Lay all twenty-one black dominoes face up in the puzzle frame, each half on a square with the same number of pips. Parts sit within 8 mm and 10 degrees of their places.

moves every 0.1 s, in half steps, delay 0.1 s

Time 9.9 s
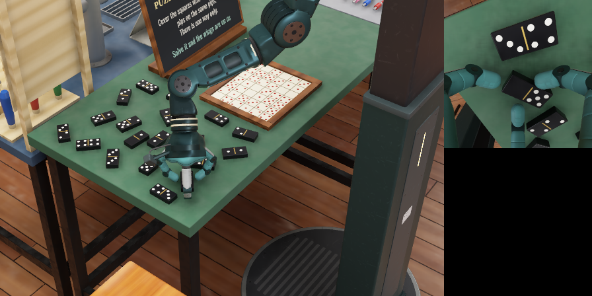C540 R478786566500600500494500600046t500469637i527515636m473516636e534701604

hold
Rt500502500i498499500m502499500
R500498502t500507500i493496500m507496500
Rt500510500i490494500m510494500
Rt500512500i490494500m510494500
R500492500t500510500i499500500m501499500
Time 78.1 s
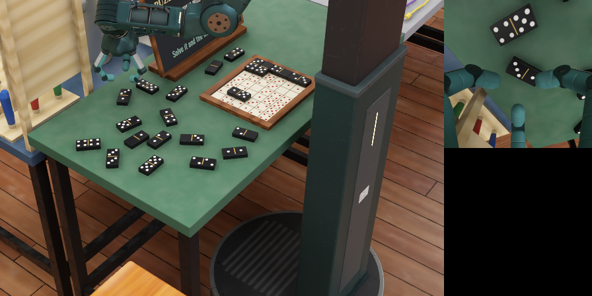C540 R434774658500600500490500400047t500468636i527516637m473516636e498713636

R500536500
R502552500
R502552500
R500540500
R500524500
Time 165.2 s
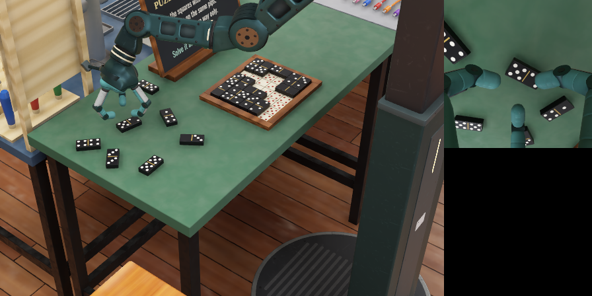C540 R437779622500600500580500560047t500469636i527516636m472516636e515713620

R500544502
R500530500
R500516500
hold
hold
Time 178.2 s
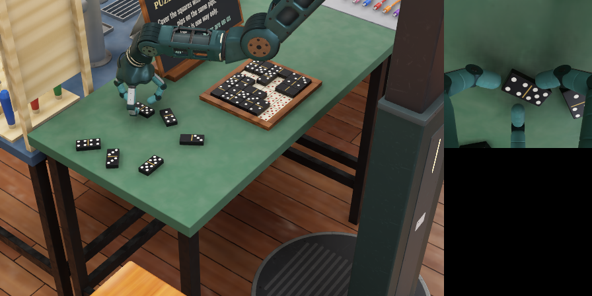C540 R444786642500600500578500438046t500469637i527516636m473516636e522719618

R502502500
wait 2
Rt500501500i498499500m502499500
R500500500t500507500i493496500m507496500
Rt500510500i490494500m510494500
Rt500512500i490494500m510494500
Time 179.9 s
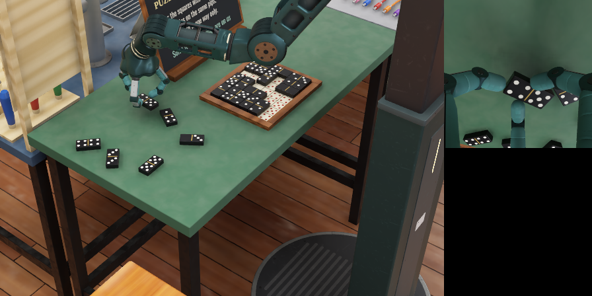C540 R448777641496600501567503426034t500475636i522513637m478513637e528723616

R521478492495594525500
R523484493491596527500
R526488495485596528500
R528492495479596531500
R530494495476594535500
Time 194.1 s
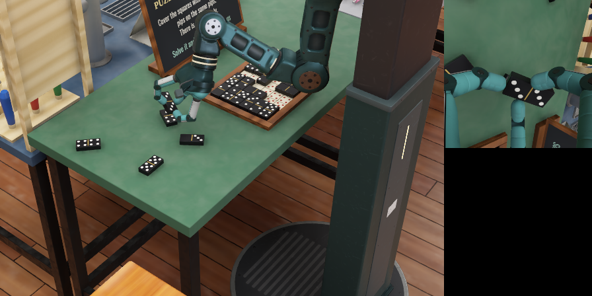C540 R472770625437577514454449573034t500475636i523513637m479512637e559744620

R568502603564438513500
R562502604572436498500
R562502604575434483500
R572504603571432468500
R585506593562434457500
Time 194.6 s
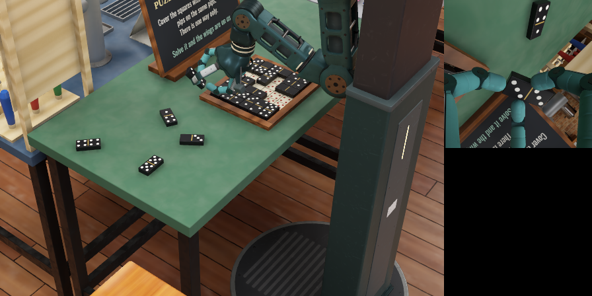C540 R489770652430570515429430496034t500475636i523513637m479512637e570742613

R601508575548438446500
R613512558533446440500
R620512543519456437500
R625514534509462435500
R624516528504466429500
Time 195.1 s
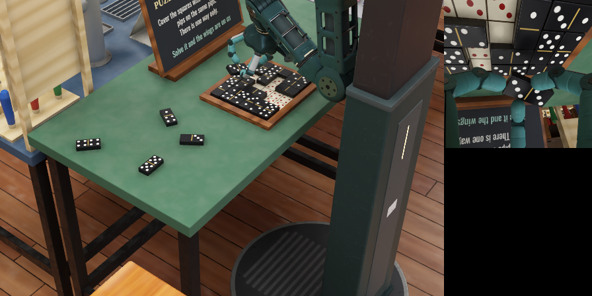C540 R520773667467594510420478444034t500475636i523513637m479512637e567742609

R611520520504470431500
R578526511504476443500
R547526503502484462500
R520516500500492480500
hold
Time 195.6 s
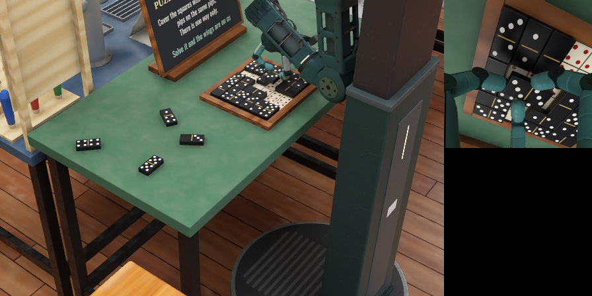C540 R539778670507599509430511429034t500475636i523513637m479512637e568742608

hold
hold
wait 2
R498500502498496502500
R496502504496490504500
R496502504495490507500
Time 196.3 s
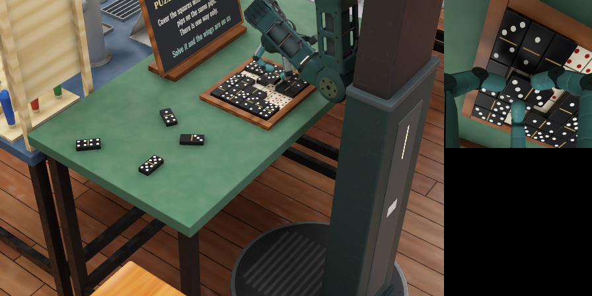C540 R539779670505600508433509427034t500475636i523513637m479512637e568742608

R496502502494492505500
R498500502498494502500
hold
R500500500
hold
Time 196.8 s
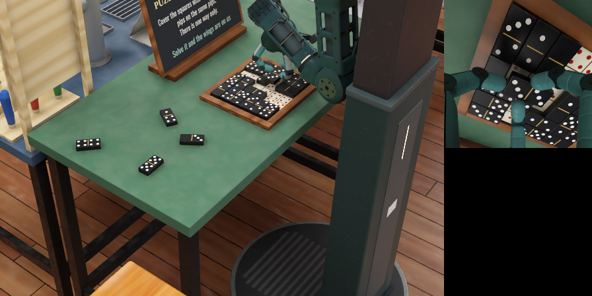C540 R538779671503600506436507424034t500475636i523513637m479512637e568742607

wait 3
R500502500498500500500
R500506498
R500510498
R500514500
R502514502
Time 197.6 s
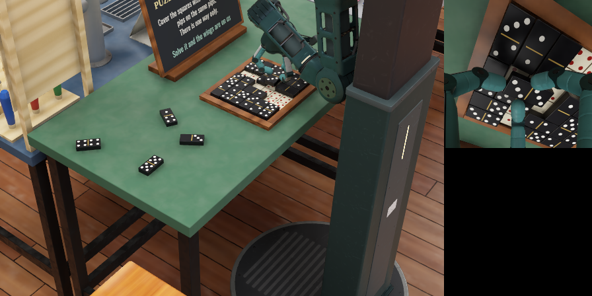C540 R538781670503600505436506424034t500475636i523513637m479512637e568742607

R502512502
R502510502
R502506504
hold
hold
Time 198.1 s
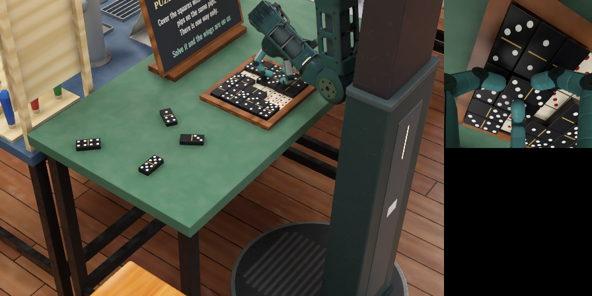C540 R539783671503600505436506424034t500475636i523513637m479512637e568742606

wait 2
Ri497498498m502499498
Rt500497501i500500499m499501499
Rt500494500i504502499m495503499
Rt500494501i505503500m494503500
Rm495503500
Rt500499500i502501500
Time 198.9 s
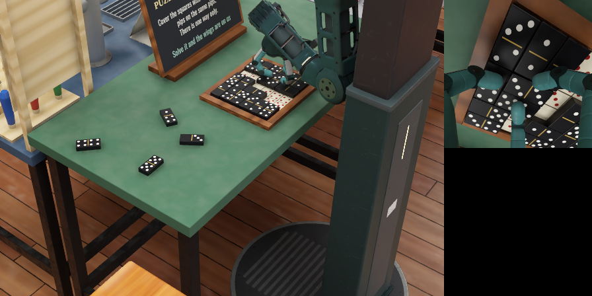C540 R539783671503600505436506424044t500469637i526515636m474515637e568742606

R500496500
R500488500
R487474493498494502500
R468464484496486502500
R438464471493474507500
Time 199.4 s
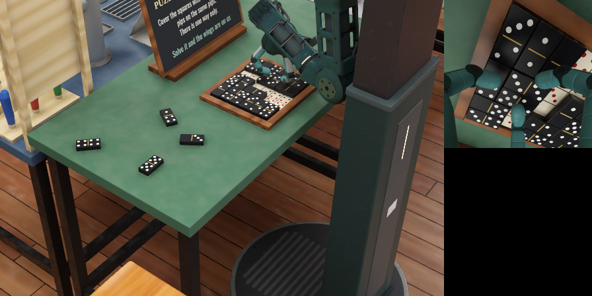C540 R537779670502600505438505422046t500469636i527516636m473516637e568742608

R406472456489464511500
R385482447489458511500
R379492443493456511500
R379498443495454511500
R379500443497450508500
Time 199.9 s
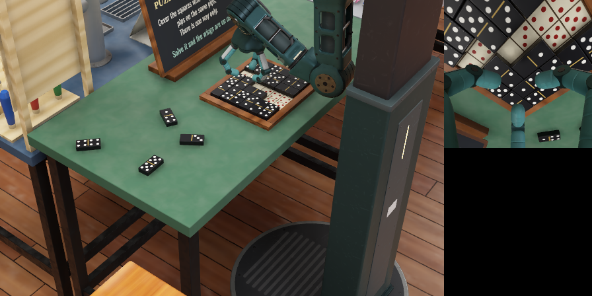C540 R510774657494600497469496405046t500469636i527516636m473516637e561744619

R377500444500448504500
R375500444502450502500
R375500446504450498500
R377500446507448493500
R394500452507456493500
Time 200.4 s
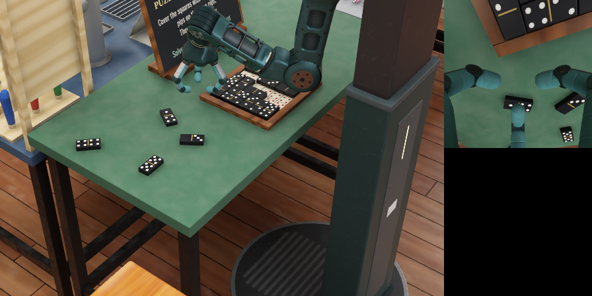C540 R477774641496600497515497401046t500469636i527516636m473516637e540743622

R422500465506468495500
R454500481502480498500
R481500492
R496500500500498500500
hold
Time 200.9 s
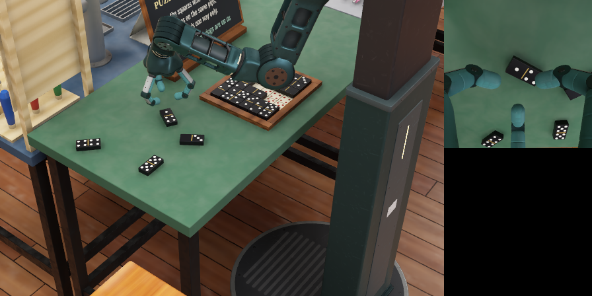C540 R463774634500600500536500407046t500469636i527516636m473516637e530740620

R500500500
R500516500
R502540500
R502552502
R500550502
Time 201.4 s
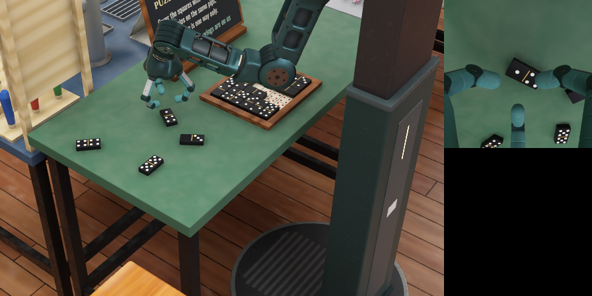C540 R463779635501600500536500407046t500469636i527516636m473516637e533741620

R500538500
R500524500
R500510500
hold
hold
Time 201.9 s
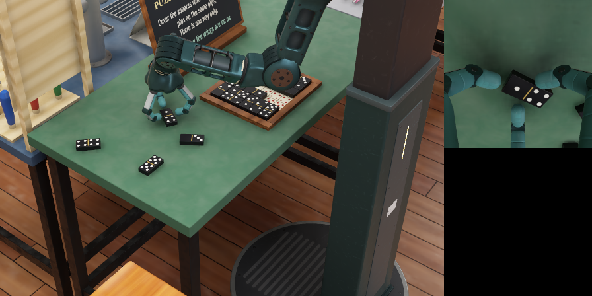C540 R463786635500600500536500407046t500469636i527516636m473516637e534741620

Rt500499500m501500500
Rt500505500i495497500m505497500
Rt500510500i490494500m510494500
Rt500511500i490494500m510494500
Rt500510500i490494500m510494500
Rt500497500i498499498m502499498
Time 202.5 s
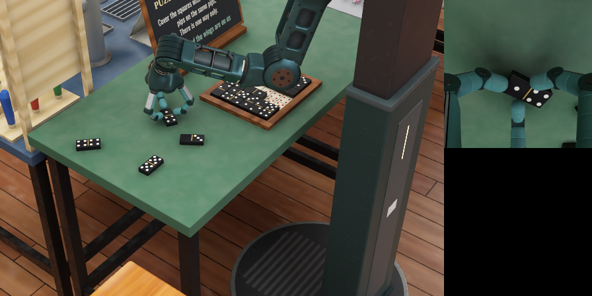C540 R463786635500600500536500407031t500479637i521512639m478512639e534741620

Ri496498496m504498496
R500496500t500496498
R502484502t500499499
R505472506
R511462509
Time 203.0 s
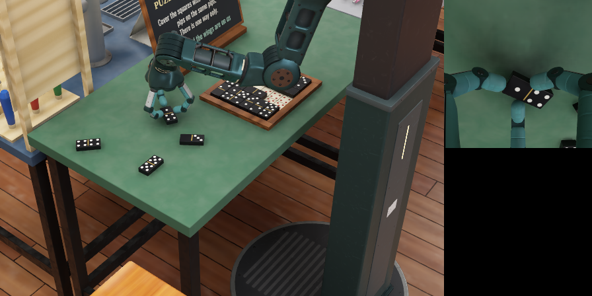C540 R464783635500600500536500407034t500475636i522512637m478513638e534741621

R508458519501524510500
R500458534505558526500
R495462545502582538500
R494466553497590545500
R496472557492590549500
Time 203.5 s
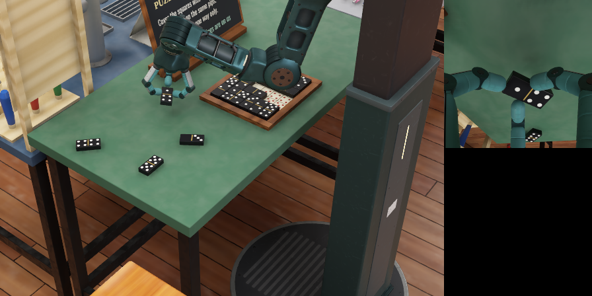C540 R463773645476597506483502402034t500475636i522512637m478513638e535742622

R499480559486588554500
R503486558478584555500
R507490558470582556500
R508494551462580555500
R509498543456578553500
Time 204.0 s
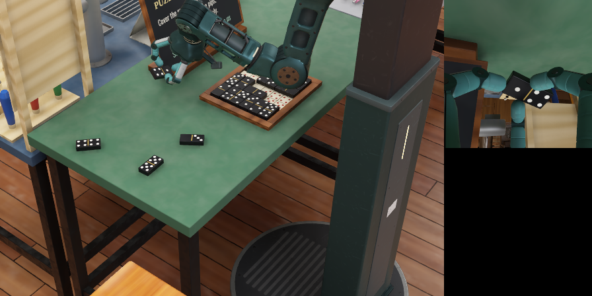C540 R463768660441578518427457446034t500475636i522513637m478513638e542743625

R514500537451576550500
R518502530445574545500
R521504522438572539500
R524504517434572536500
R530504513431572532500
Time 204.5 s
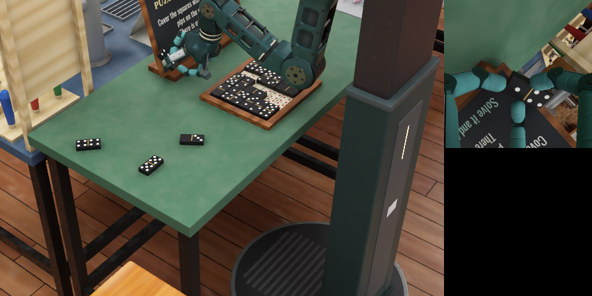C540 R467769668429564528443424530034t500475636i522513637m478513638e549744625

R533502510429572526500
R539502508428572520500
R545502507427572516500
R551502508427572510500
R558502512428574506500
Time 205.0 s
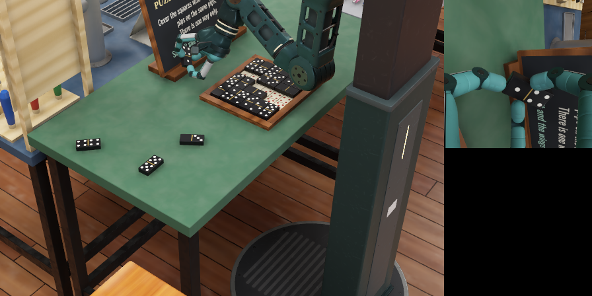C540 R479770671438573529499463593034t500475636i522512637m478513638e554744623

R562502515430576500500
R566502517431578494500
R569502518435582491500
R569502520440584489500
R565506519446588488500
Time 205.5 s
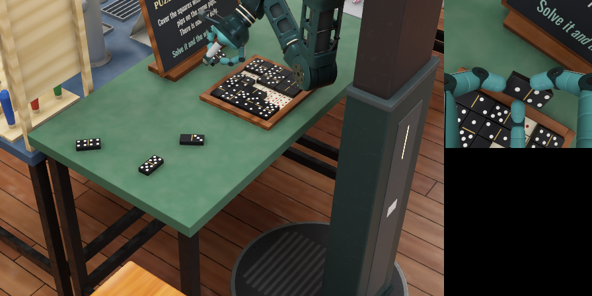C540 R497770676460590516566516573034t500475636i522512637m478513638e555744622

R558508518452592487500
R552512514460596486500
R546514511468598487500
R539518508475600489500
R535522506479600488500
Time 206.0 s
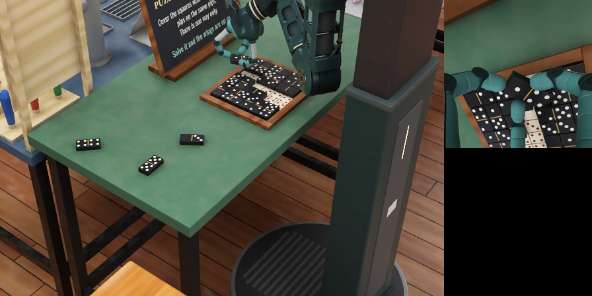C540 R511774679481598508597520486034t500475636i522512637m478513638e558744613

R526522501487588489500
R516518498493566493500
R506510499498538496500
R502504500500516498500
hold
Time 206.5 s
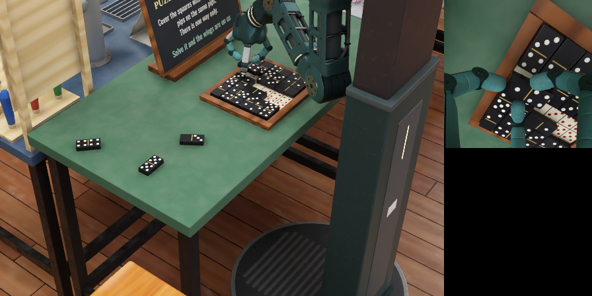C540 R515778680490599507578512438034t500475636i522512637m478513638e561743608

hold
hold
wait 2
R500504498
R502508498500500502500
R502512500
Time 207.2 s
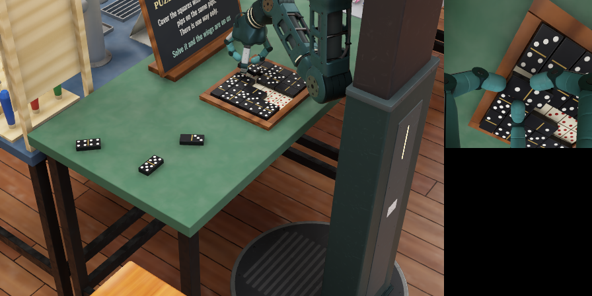C540 R515779679490599507578513439034t500475636i522512637m478513638e562743607

R502516500
R502512498
R504506496
R504506498
R502508500
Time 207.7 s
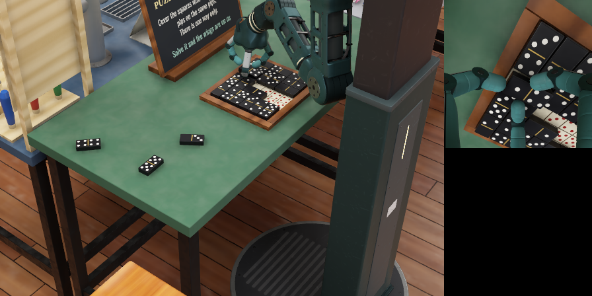C540 R516782679489599507578513439034t500475636i522512637m478513638e562742605

R500508500
hold
R500502498
hold
hold
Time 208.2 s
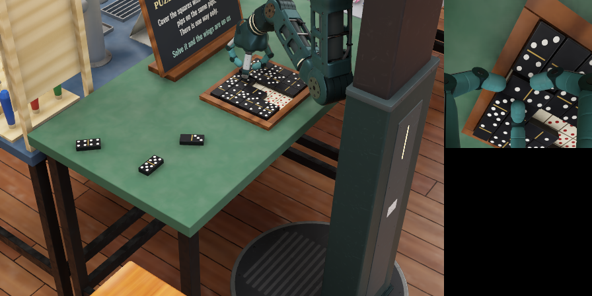C540 R516783679489599507578513439034t500475636i522512637m478513638e562742605

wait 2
Rt500499500i497499498m503498498
Rt500497500i501501498m499500498
Rt500494501i504503499m496502499
Ri505503500m495503500
Rm495503500
hold
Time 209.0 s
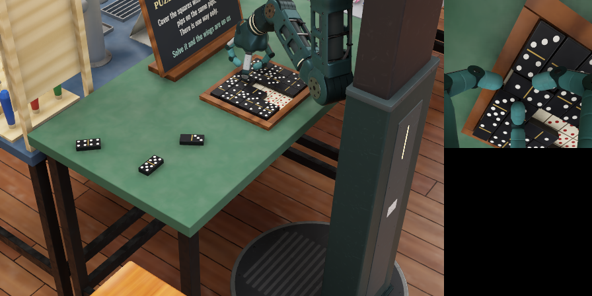C540 R516783679489599507578513438043t500470636i526515636m475515637e562742605

R500494500t500499500m499501500
R500486500
R489476495500494500500
R472466485500488498500
R446466468498480498500
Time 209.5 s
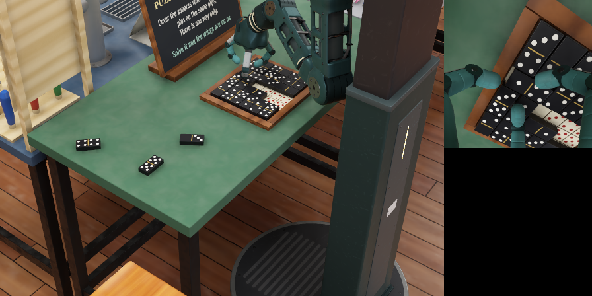C540 R515779678489599507580513441046t500469636i527515637m473516637e563742607

R420472451498472500500
R404480438496468500500
R398488435496466500500
R396496433496466502500
R398500433498466502500
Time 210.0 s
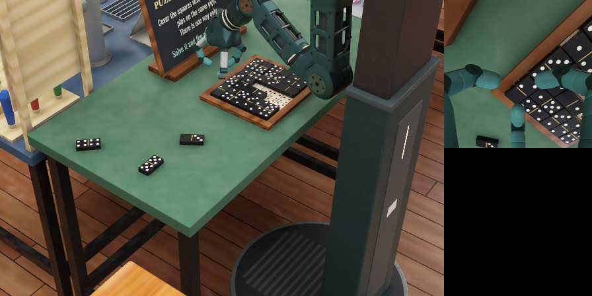C540 R492773663489599503593511464046t500469636i527515637m473516637e560744617

R398502433498466502500
R398502431498466502500
R399500429498468502500
R399500429500470500500
R401500429502474498500
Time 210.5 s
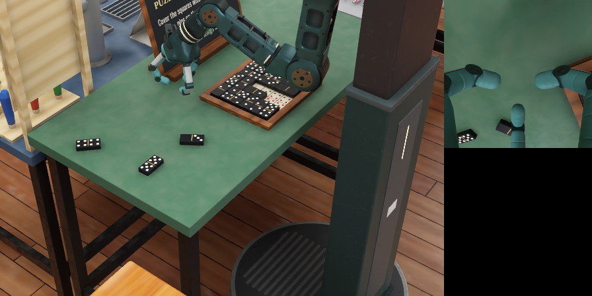C540 R465774644489599499599511494046t500469636i527515637m473516637e545743624

R401498429502474496500
R401498427502476496500
R401498427502478496500
R401498427502480496500
R401498427500480496500
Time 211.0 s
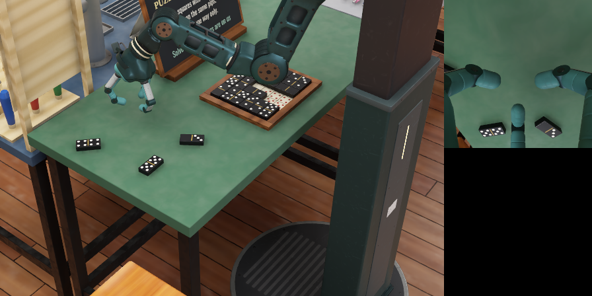C540 R439773624494600500599506516046t500469636i527515637m473516637e520736622

R403500426499480494500
R401500427502480496500
R414500437502484496500
R438502455500488498500
R465504476
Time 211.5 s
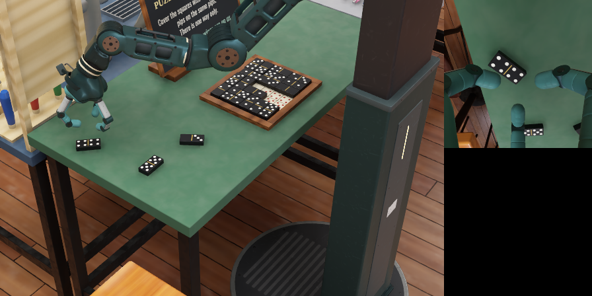C540 R416773605501600501595499532046t500469636i527515637m473516637e496721616

hold
R498500502
hold
hold
hold
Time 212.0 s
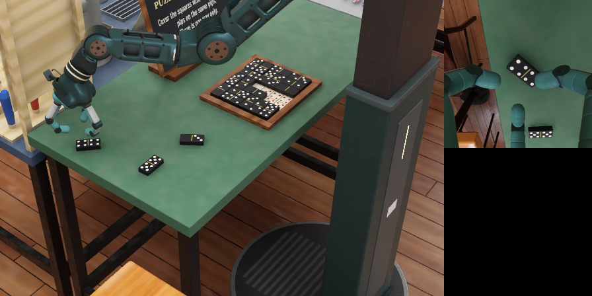C540 R413774603500600500594500534046t500469636i527515637m473516637e495719615

R500524500
R500546502
R500554502
R500548500500500500500
R500532500
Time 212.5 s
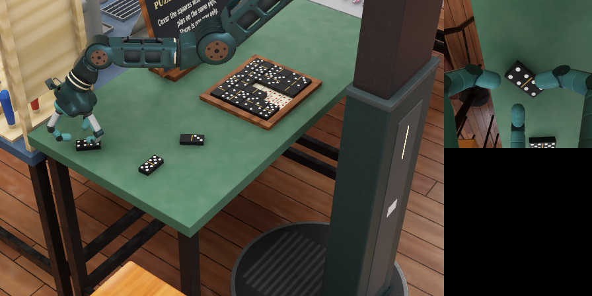C540 R413783603500600500594500534046t500469636i527515637m473516637e495719615

R500516500
R500506500
hold
hold
Rt500502500i497498500m502499500
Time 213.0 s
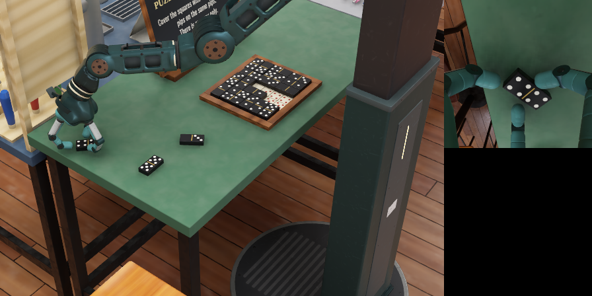C540 R413786603500600500594500534046t500469636i527515637m473516637e494718615

Rt500507500i492496500m507496500
Rt500510500i489494500m510494500
Rt500512500i489494500m511494500
Rt500510500i499500499m500500499
Rt500497499i496498496m504498496
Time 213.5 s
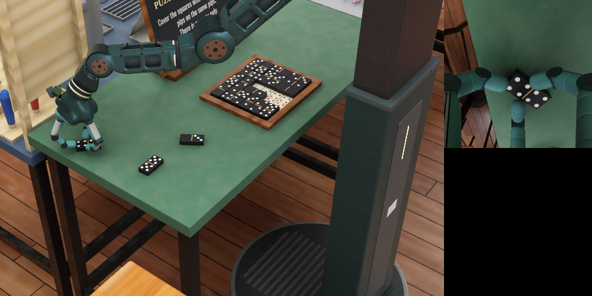C540 R413786603500600500594500534030t500480638i521512639m478513639e494718615

R500500500
R500490502
R504480504
R511470507
R515464512
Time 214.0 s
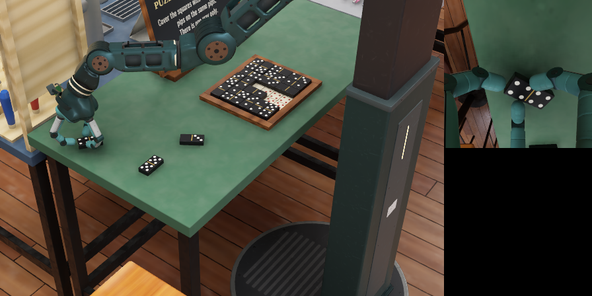C540 R414783604500600500594500534034t500475636i521512637m478513637e496720616

R529460529500506498500
R546458549498512498500
R564462567498518496500
R579468580498520496500
R588478585498520496500
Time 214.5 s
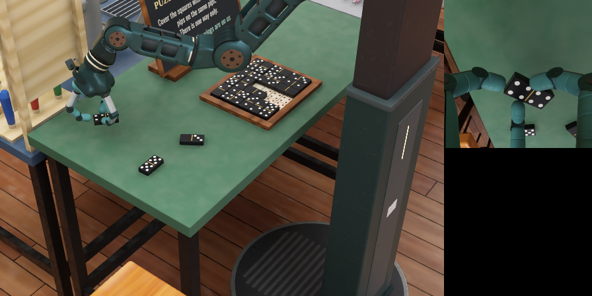C540 R427772618500600498597500522034t500475636i521512637m478513637e508730622

R590488586498520496500
R592496584498520496500
R596500580500522496500
R599500575502522496500
R601500571504524496500
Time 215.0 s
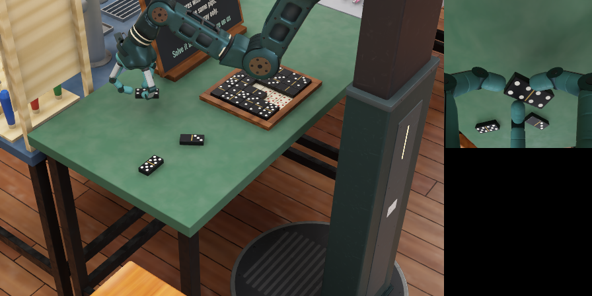C540 R452770640502600497600499503034t500475636i521512637m478513637e528739628

R602500569503526494500
R604500565503526494500
R608500562506528495500
R609502560507532495500
R609502556507532495500
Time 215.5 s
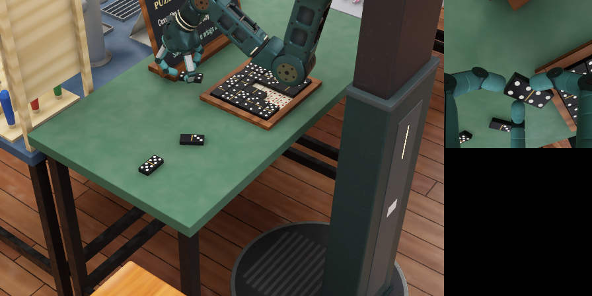C540 R480770657504600500597496477034t500475636i521512637m478513637e546743626

R611504552510532497500
R612510550510532497500
R610518546510532497500
R584524535510526499500
R555526520508518499500
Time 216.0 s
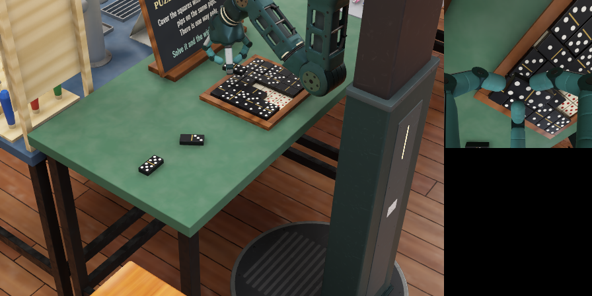C540 R508773670505600506587498451034t500475636i521512637m478513637e561744615

R525518509
hold
R500502502
hold
hold
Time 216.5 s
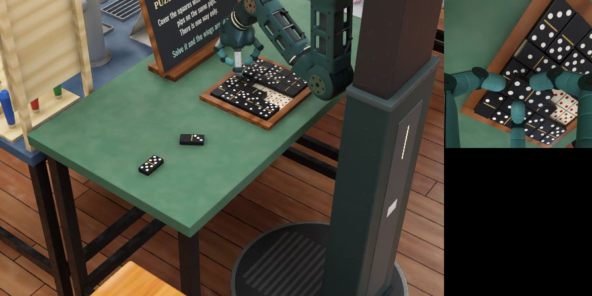C540 R511776671506600507585499448034t500475636i521512637m478513637e563743612

B497500500
B487500500
B471500500
B457500500
B450500501
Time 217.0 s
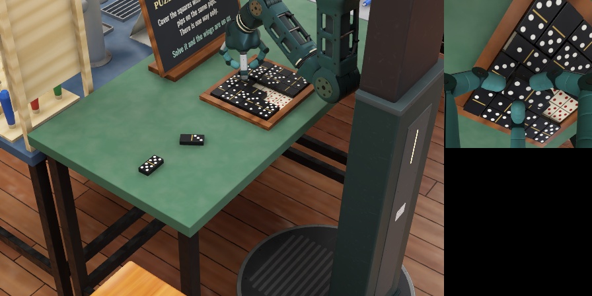C540 R519776665507600507585498447034t500475636i521512637m478513637e571743605

B450500501
B457500501
B470500500
B487500500
hold
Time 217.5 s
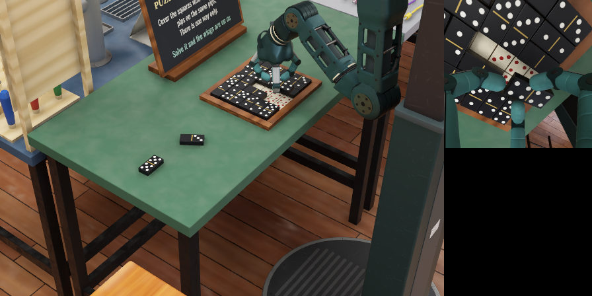C540 R535775652506600508585499448034t500475636i521512637m478513637e587743593

hold
hold
hold
hold
hold
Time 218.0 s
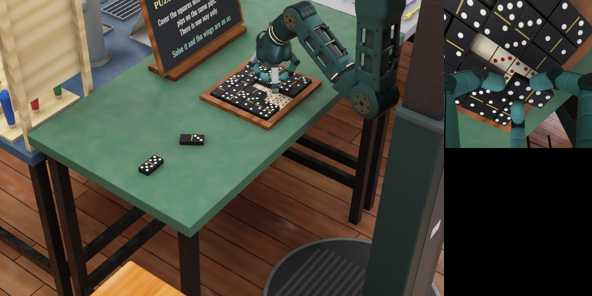C540 R534776653506600507585499448034t500475636i521512637m478513637e586743594

R498508500
R500514500
R502516498
R504514498
hold
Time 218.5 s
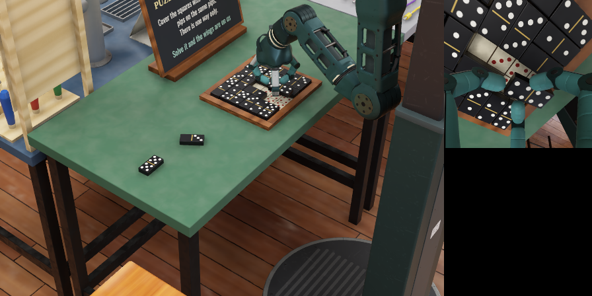C540 R535779652506600507585499448034t500475636i521512637m478513637e587743592

R500502500
hold
hold
hold
hold
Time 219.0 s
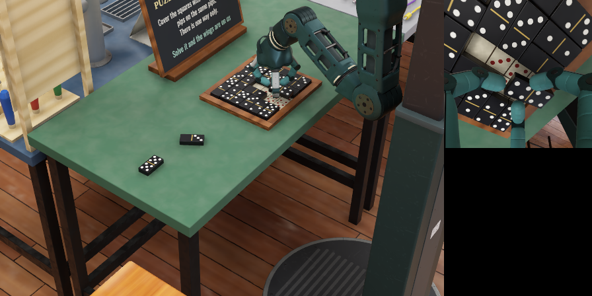C540 R535779652506600507585499448034t500475636i521512637m478513637e587743592

hold
hold
hold
R500502502498508496500
R502504504495516493500
R502504504493514493500
